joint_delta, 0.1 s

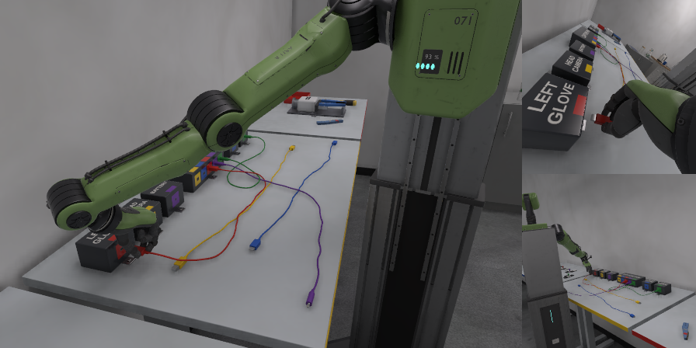R joints 47 31 21 -113 155, 394 -503 46, -14 -5 -99, -99 10 13, 9, tips 14 34 124, 24 58 126, 5 58 125, -10 43 56. Torso joints 813. Base. Camera 831 50 517, -79 -45 -41, -50 87 -1

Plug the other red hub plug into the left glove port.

R473501545498499491t503522492i497489496m500492496r500499500 B500500500
